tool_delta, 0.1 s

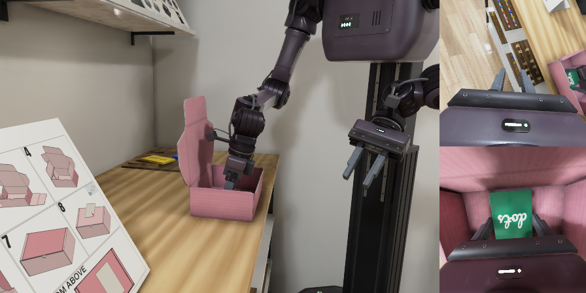R 26 318 872, -24 97 5, 20 0 98, 84. L 291 204 683, -53 77 -35, -74 -22 63, 32. Base. Camera 1137, 0 20 98, 100 -2 0

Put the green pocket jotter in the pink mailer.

R501501501500500500514 L500500500
